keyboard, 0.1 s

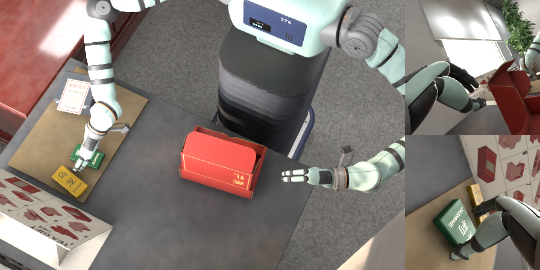R -363 1587 656, -35 93 14, -38 0 -93, 78, tips 13 -5 104, 17 85 105, 3 86 105. L 229 1399 522, -79 58 19, 61 73 31, 22, tips 13 -22 105, 18 -56 106, 4 -57 105. Base. Camera 2420, 0 91 42, 100 0 0

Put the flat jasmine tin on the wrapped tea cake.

R> f3 x2 L> x1
